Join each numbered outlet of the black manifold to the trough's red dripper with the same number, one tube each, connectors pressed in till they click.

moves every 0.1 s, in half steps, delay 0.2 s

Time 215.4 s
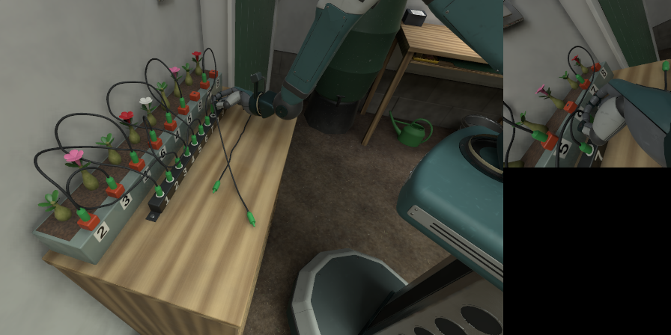C546 R471604415405528488494522597000t518539607i520550607m506545563e553505375

R500508500
R500510500
R500510500
R502512500
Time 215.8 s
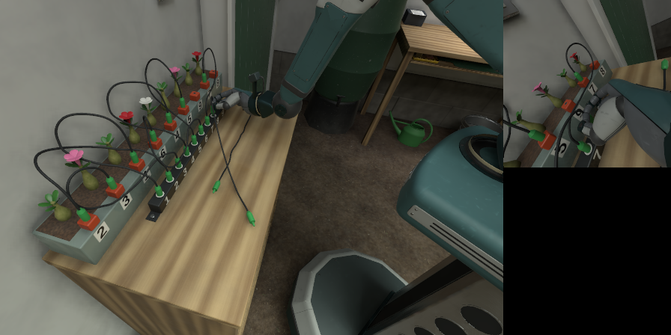C546 R471605415405528488494522597000t518539607i520550607m506545563e553506375

R502514500t501509495i501492495
R500516500t500511495i501491495
Rt501512494i502490494
R500514500t501513493i502489493
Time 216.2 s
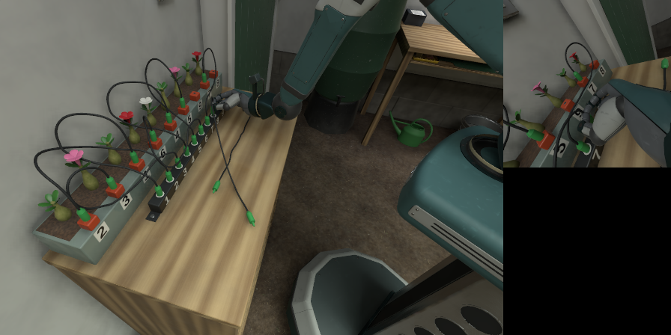C546 R471605415405528488494522597000t518539606i520550607m506545563e552506375

Rt501515492i502488492
hold
R500512500
R498502500t501515491
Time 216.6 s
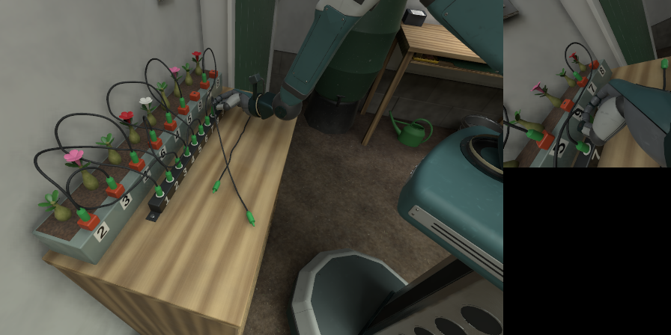C546 R471605415405528488494522597000t518539606i520549607m506545563e553506375

R498490500498500500500
R500484500499502506500
R504484499498502511500t501514492i502489492
R506490501497504515500t500509495i501493495
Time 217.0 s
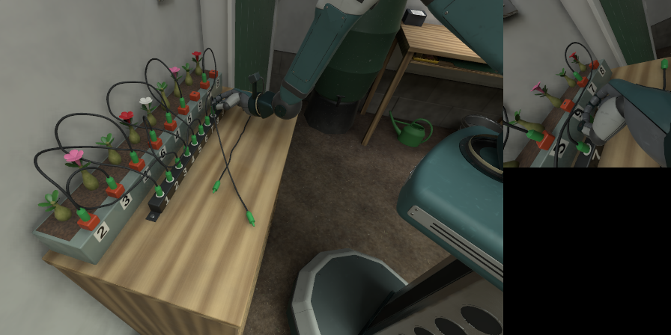C546 R471604415405528488494523597000t518539606i520550607m506545563e553505375

R506496501496504517500t500507496i501494496
R506500501496504517500
R506500501496504517500
R505498503496504519500
